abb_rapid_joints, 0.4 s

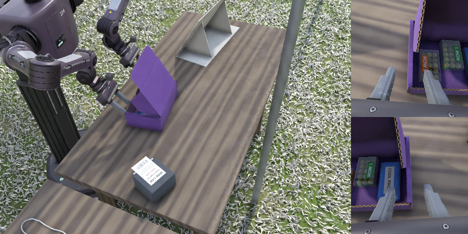R joints 107 34 -125 136 -68 -51 7, 435 -135 127, 68 1 -73, 3 -100 2, 44. L joints 108 26 -125 135 -71 -48 16, 435 115 128, 69 -1 -73, -3 -100 -2, 44. Torso joints 744. Base. Camera 988 -1054 1156, -23 64 -73, 96 28 -6
T_ROB_R: MoveAbsJ [107.3,34.2,-125.1,136.4,-67.7,-50.6,6.7], vmax, fine, tool0;
T_ROB_R: g_MoveTo 44.1;
T_ROB_L: MoveAbsJ [108.2,26.1,-124.9,134.6,-71.3,-48.4,15.5], vmax, fine, tool0;
T_ROB_L: g_MoveTo 44.3;
Set_torso [744.0];
Set_base [0.0,0.0,0.0];

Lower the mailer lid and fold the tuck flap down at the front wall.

T_ROB_R: MoveAbsJ [116.9,59.9,-127.1,139.3,-60.1,-31.2,-18.6], vmax, fine, tool0;
T_ROB_L: MoveAbsJ [115.1,51.7,-126.8,135.9,-59.8,-31.3,-14.2], vmax, fine, tool0;
